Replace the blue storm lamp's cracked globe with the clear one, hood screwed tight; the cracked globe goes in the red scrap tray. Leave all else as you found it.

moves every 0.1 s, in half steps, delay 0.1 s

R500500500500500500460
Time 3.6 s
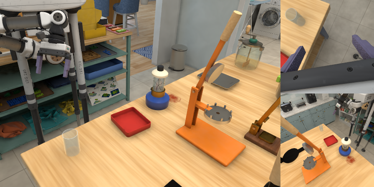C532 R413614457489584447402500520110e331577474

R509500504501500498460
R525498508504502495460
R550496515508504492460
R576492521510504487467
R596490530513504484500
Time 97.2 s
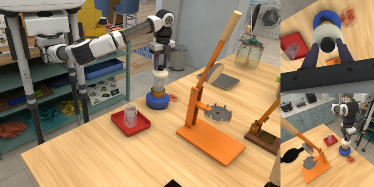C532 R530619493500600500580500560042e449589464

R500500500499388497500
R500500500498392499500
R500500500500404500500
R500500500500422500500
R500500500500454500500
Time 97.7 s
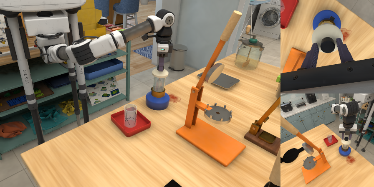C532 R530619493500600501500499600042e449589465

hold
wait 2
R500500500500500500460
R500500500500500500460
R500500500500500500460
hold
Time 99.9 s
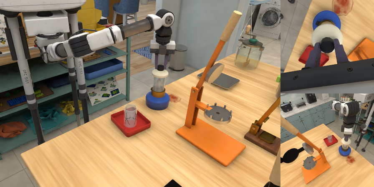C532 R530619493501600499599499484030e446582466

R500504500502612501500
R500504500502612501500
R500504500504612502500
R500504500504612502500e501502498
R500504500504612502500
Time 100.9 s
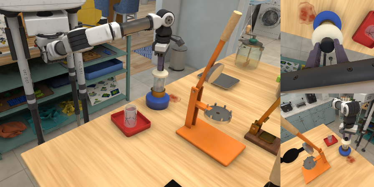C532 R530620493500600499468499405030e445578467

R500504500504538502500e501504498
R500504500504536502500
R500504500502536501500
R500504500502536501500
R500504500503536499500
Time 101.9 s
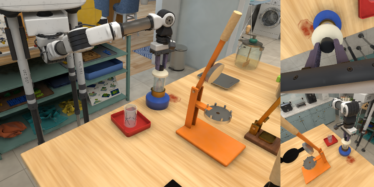C532 R530620493499600499413499450030e445578467

R500504500502610501500e500506496
R500504500502612501500
R500502500502612501500
R500502500502604501500
R500500500502588501500
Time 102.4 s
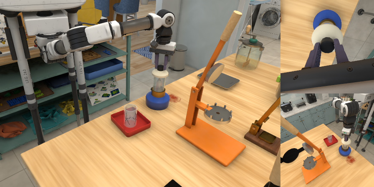C532 R530620493500600500406500533030e444576468

R500500500502562501500
R500500500502530501500
hold
hold
R500500500502500501512
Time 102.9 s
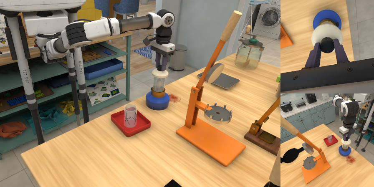C532 R530620493500600500438500578030e443573469

hold
hold
hold
R499500502500494500500
R499500502500470500500
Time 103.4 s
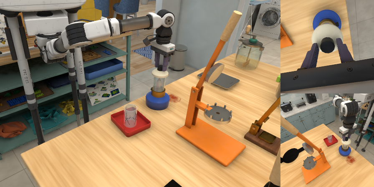C532 R530620493500600500437500578042e443573469

R500500500500442500500
R501500498500416500500
R500500500498398499500
R500500500498390499500
R500502500499388497500
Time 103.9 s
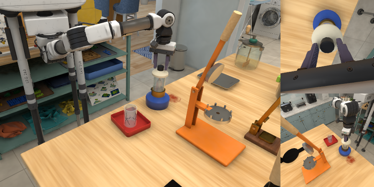C532 R530620493499600500403499523042e444576468

R500500500501388498500
R500500500498388499500
R500500500498390499500
R500502500498390499500
R501500498498388499500
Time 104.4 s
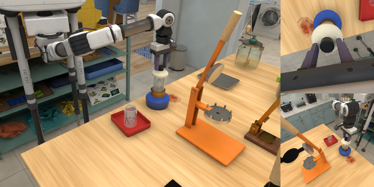C532 R530620493500600500428500431042e446581466

R500500500500388500500
R500500500500388500500
R500500500499388497500
R500500500499388497500
R500500500498388499500
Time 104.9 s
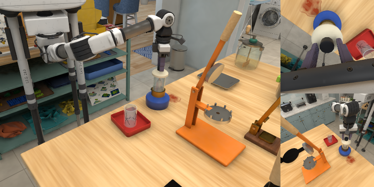C532 R530620493500600500520499402042e448586465

R500500500498388499500
R500500500500388500500
R500500500500390500500e497496501
R500500500498390499500
R500500500498388499500
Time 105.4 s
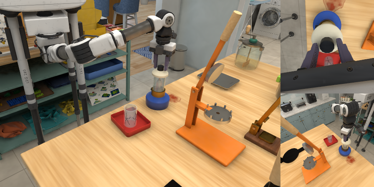C532 R530620493500600500593500463042e448588465

R500500500500388500500
R500502500500388500500e497492501
R500500500499388497500
R500498500499388497500
R500500500500388500500
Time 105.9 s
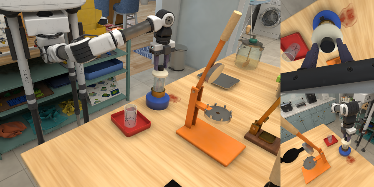C532 R530620493501600500581499559042e448588465

R500502500498388499500
R500500500498392499500
R500500500498404499500e495486502
R500500500500422500500
R500500500500454500500
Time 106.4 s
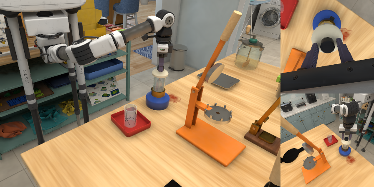C532 R530620493500600500501500600042e449589464

R500500500
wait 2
R500500500500500500460
R500500500500500500460
R500500500500500500460
hold
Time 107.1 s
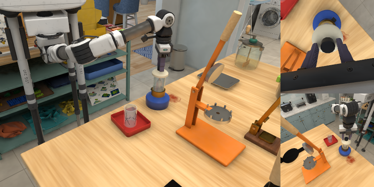C532 R530620493500600501488499599042e448589465

R500500500500500500469
hold
R500500500500506500500
R500502500500530500500
R501502498500558500500
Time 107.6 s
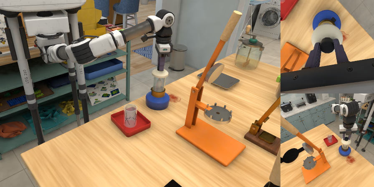C532 R530620493500600500491500600030e449589465

R501504498502584501500
R501504498502602501500
R501504498502610501500
R501504498502612501500
R501504498502612501500
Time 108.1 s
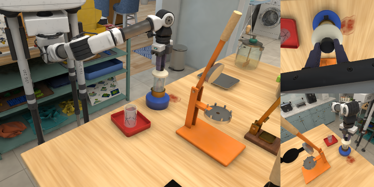C532 R530620493500600500560500580030e447586465

R501504498502612501500
R501504498502612501500
R501504498502612501500
R501504498502612501500
R501504498502612501500
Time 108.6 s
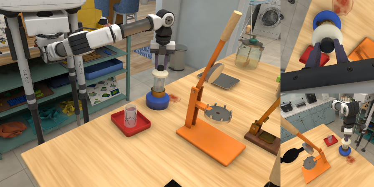C532 R530620493500600499600500493030e446581466

R501504498502612501500
R499504497502612501500e498498499
R498504499502612501500
R498504499504612502500e502504496
R498504499504612502500e502506496
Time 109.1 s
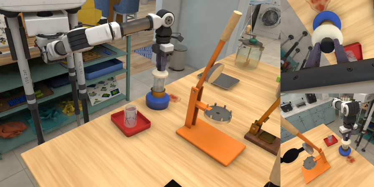C532 R530620493501600499539499408030e445578467

R500504500504608502500
R500504500504582502500
R500504500502556501500
R498504499502540501500e502510494
R498504499502536501500e506520492
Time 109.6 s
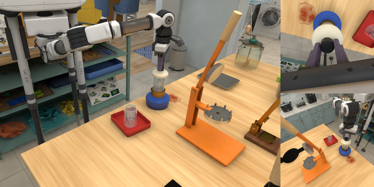C532 R530620493500600499466499406030e445576468

R498504499502536501500
R500504500504538502500
R500504500504538502500
R500504500502536501500
R500504500503536499500
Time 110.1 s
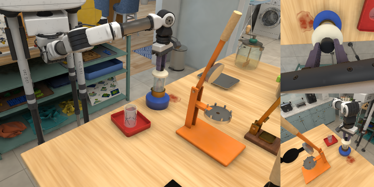C532 R530620493499600499437499422030e445578467

R500504500503536499500
R500504500502536501500
R500504500502542501500e501512494
R500504500502566501500e501516492
R500504500502592501500
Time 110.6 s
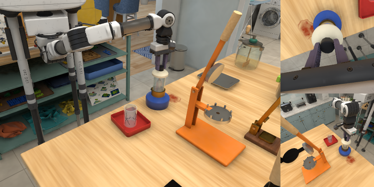C532 R530620493499600499416499445030e445577468

R500504500502608501500e497502497
R500504500502612501500e498506495
R500504500502612501500
R500502500502608501500
R500502500502596501500
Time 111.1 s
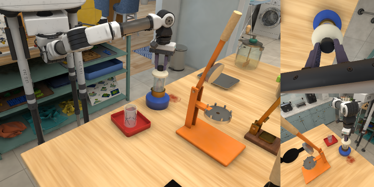C532 R530620493500600500409500542030e445577467

R500500500502578501500
R500500500502546501500
hold
hold
hold
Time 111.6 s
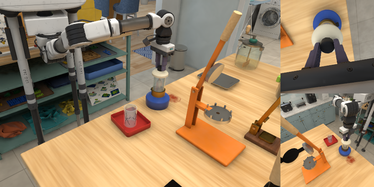C532 R530620493500600500438500578030e443573469

R500500500502500501512
hold
hold
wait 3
R501500503500484500500
R501500503500458500500
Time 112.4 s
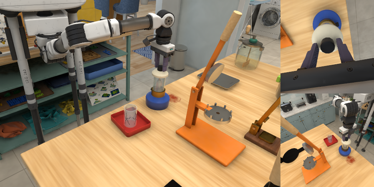C532 R530620493500600501437500578042e443574468

R500500500500432500500
R499500497498412499500
R498500499498400499500
R500500500498394499500
R502500501498394499500
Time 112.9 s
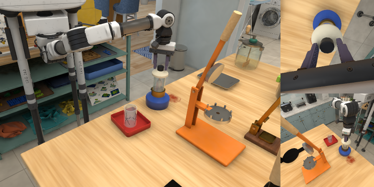C532 R530620493499600500402499518042e445577467

R500500500498394499500
R500500500500394500500
R499500497500396500500
R500500500501396498500
R500500500499394497500
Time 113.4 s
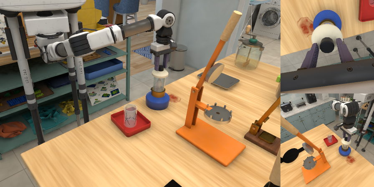C532 R530620493499600500428499431042e446582466

R500500500498394499500e508520497
R500500500498394499500
R500500500500394500500
R500500500500396500500
R500500500499396497500
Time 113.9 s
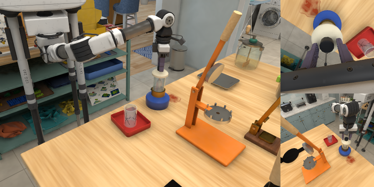C532 R530620493500600500514500401042e448586465

R500502500499394497500
R500500500498402499500
R500500500500416500500e499494502
R500500500500442500500
R501500498500472500500
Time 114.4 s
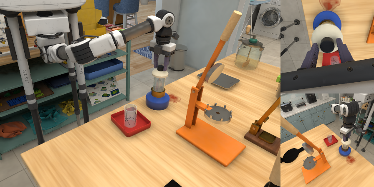C532 R530620493500600500583500445042e448588464

R500500500
hold
hold
R500500500500502500460
R500500500500500500460
R500500500500500500460
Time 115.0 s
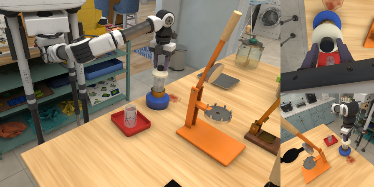C532 R530620493500600500587500450040e448588465

R500500500500500500468
hold
hold
R500500500500516500500
R500500500500544500500
R500502500500572500500
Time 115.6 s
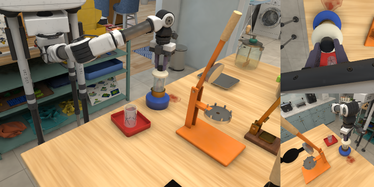C532 R530620493500600500582500443030e448588465

R500502500500594500500
R502504501502606501500
R502504501502610501500
R502504501502610501500
R503504499502610501500
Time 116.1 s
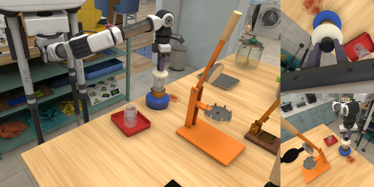C532 R529620493500600499509499400030e447584465

R503504499504610502500
R501504498504610502500
R503504499502602501500
R501504498503588499500
R501504498503562499500
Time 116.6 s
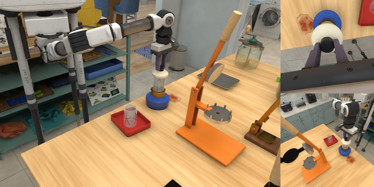C532 R530620493499600499425499434030e446579467

R501504498500530500500
R501504498500510500500
hold
hold
R500500500
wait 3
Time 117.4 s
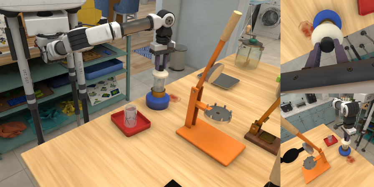C532 R530620493499600500413499451030e445578467

R500500500500500500540
hold
hold
hold
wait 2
R500494500
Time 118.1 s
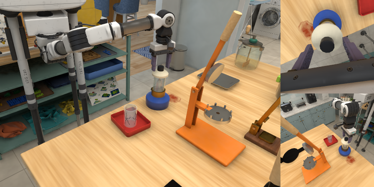C532 R530620493499600500413499451069e445578467

R500480500
R497458501501498498500
R495434502500498496500
R486424503498500490500
R471438507495500481500e458486476
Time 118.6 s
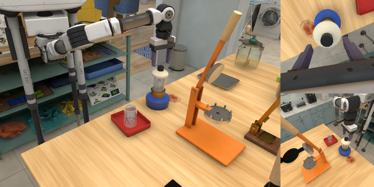C532 R529612493501600500413500450070e444574469

R459460509493500471500e446510449
R457472510494500469500e442522443
R459476509495500472500e450520455
R467484510494500478500e464520467
R478490506496500485500e478514480
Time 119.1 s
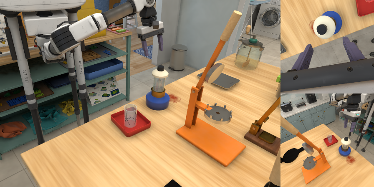C532 R520600495524597494415518450070e432575459

Re491508490
hold
hold
hold
hold
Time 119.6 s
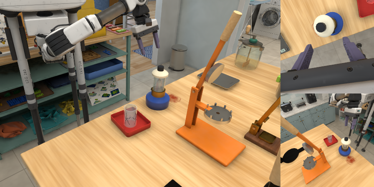C532 R517599496530595492417522450070e429577456

hold
hold
hold
hold
hold
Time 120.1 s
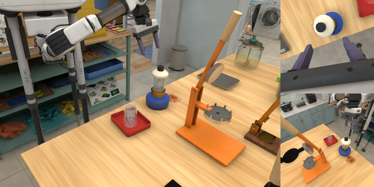C532 R517599496530595492417522449070e429577456

hold
hold
hold
hold
hold
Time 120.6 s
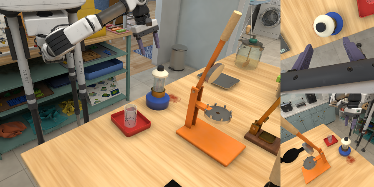C532 R517599496530595492417522449070e429577456

done
